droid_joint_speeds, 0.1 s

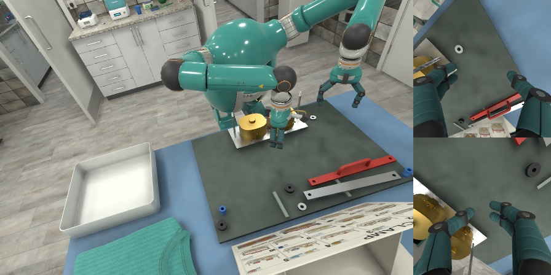R joints 132 64 -97 98 112 -81 108, 517 -152 106, 0 0 -100, 64 -77 0, 26, tips 0 -22 146, 12 21 146, -12 21 146. L joints 145 59 -109 99 -59 75 99, 498 116 126, 0 -1 -100, 77 64 0, 91, tips 0 55 146, 12 -53 147, -12 -53 147. Torso joints 399. Base. Camera 941 -509 686, -69 18 -70, 41 89 -18

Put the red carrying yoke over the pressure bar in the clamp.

[-0.01, -0.01, 0.00, -0.02, 0.00, 0.00, -0.01, 0.79, 0.000, 0.000, 0.000, 0.000, 0.000, 0.000, 0.000, 0.000, 0.000, -0.01, -0.01, 0.00, -0.02, 0.00, 0.00, -0.01, 0.28, 0.000, 0.000, 0.000, 0.000, 0.000, 0.000, 0.000, 0.000, 0.000, 0.000, 0.030, 0.138, 0.42]
